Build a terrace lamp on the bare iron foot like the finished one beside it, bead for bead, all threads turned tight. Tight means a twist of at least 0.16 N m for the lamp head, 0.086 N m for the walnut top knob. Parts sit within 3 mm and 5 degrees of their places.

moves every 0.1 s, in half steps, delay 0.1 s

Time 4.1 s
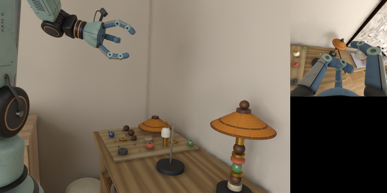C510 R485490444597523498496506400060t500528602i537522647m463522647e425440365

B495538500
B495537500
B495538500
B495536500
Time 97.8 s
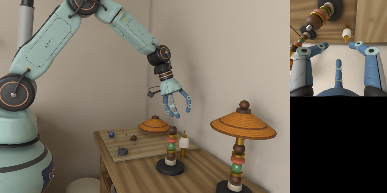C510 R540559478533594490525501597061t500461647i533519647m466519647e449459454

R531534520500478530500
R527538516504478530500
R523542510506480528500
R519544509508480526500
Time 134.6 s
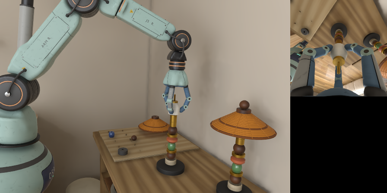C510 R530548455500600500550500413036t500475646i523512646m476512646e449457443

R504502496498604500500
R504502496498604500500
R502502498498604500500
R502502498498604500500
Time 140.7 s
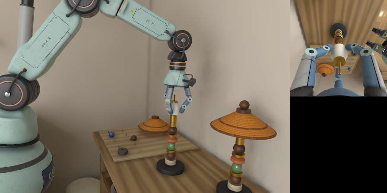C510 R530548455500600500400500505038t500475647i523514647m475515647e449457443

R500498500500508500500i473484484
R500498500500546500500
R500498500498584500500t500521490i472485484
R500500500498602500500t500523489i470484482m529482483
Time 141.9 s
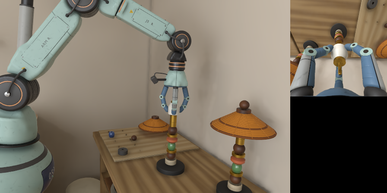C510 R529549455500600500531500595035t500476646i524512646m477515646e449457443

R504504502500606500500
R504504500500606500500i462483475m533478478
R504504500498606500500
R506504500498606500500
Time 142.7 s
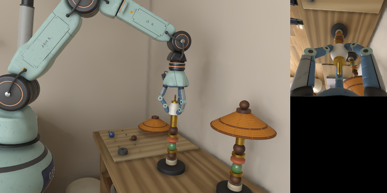C510 R530549456500600501599500488035t500476646i525511646m479515645e449457443

hold
R502504496t500522489i470486483m525482485
Rt500508497i488496496m509493496
Rt500499500i501500500m499500500
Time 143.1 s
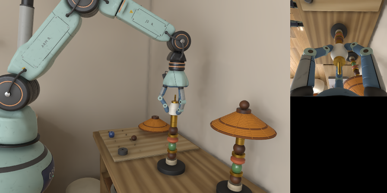C510 R530549456501600500599500487036t500475646i525510646m479515646e449457443

Rt500497500i502502500m497501500
Rt500496500i503503500m495502500
Rt500490500i505506500m491504501
Rt500491500i504507500m493502501
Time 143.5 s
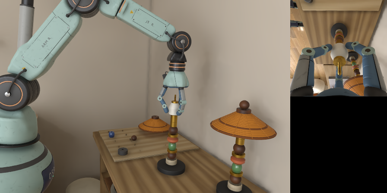C510 R530549455500600500599500487044t500471646i529513647m475517646e449457442

Rt500494500i502505500
Ri500502500
hold
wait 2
R500474502t500498500i501501500m498501500
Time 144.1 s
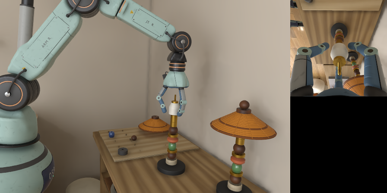C510 R530549455500600500599500487056t500464646i531518647m470518647e449457443

R502444506
R502418506
R505410512
R519446541500494500500
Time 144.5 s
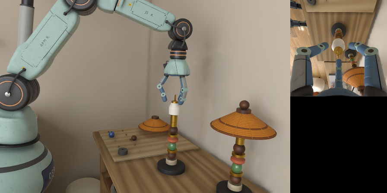C510 R530533457500600500599500487059t500462646i532519647m468519647e446455443

R531494574500486502500
R535528592500484502500
R529542596500482500500
R517548597500482498500
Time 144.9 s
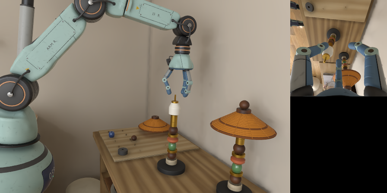C510 R536535472499600500600501497059t500462646i532519647m468519647e452461448

R507546598502482498500
R501546598502482500500
R497548600500482500500
R491546599500482500500
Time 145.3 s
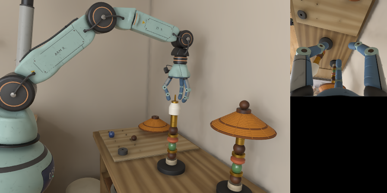C510 R537547497500600499599500512059t500462646i532519647m468519647e459472461

R487546599502482500500
R487544597502482500500
R487546597502482500500
R481546596502482498500
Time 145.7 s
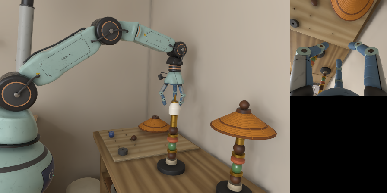C510 R535556516499600500597501524059t500462646i532519647m468519647e461479470

R475548594500482498500
R467546593500482500500
R460548591502482500500
R456546585502482500500
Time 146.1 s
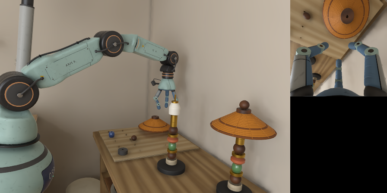C510 R527567539500600500592500539059t500462646i532519647m468519647e461492485

R453542576500484500500
R460534559500486500500
R469524540502490500500
R483510519
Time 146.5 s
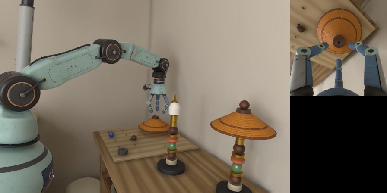C510 R518575553500600500587500548059t500462646i532519647m468519647e458497492

hold
R500500500
hold
hold
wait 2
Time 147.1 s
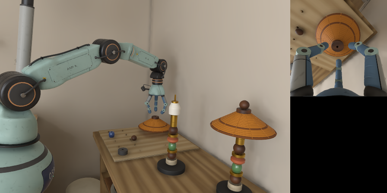C510 R518575553500600500587500549059t500462646i532519647m468519647e457497493

R500520496
R498540494
R498542496
R498532498
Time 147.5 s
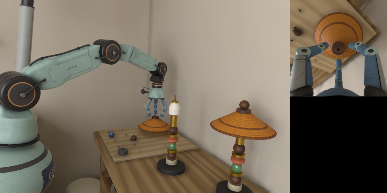C510 R518581552500600500587500549059t500462646i532519647m468519647e458498493

R500518498
hold
R500500500
hold
Rt500505500i496497500m504497500
hold
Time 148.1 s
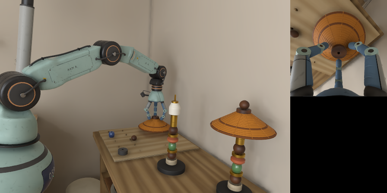C510 R517584552500600500587500549059t500462646i532519647m468519647e458499493

Ri496497500m504497500
Rt500504500i496498500m504497500
Rt500504500i496498500m504498500
Rt500504500i496498500m504498500
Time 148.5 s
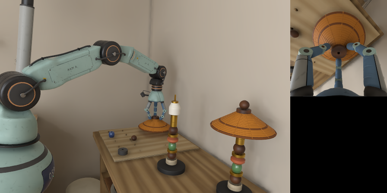C510 R517584552500600500587500549049t500467646i528516647m472516647e458499493

Rt500504500i496498500m504498500
Rt500504500i496498500m504498500
Rt500504500i500500499m501500500
Rt500500501i498499499m501499499
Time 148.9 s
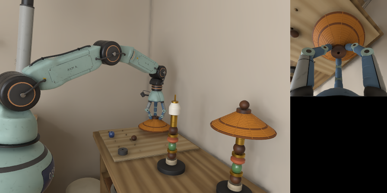C510 R517584552500600500587500549040t500472646i525514647m476514647e458499493

Rt500504499i493496498m506496498
Rt500505498i492495498m508495497
R500498500
R500480500
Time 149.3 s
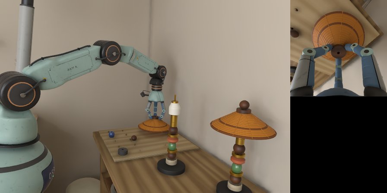C510 R517584552500600500587500549038t500473647i523513647m476513646e458499493

R502458496i492496497m508496497
R502434476500506500500t500506498i491495496m509495497
R505420454500512500500i490494495m510494496
R509420433500518500500t500507497i489494495m511494495
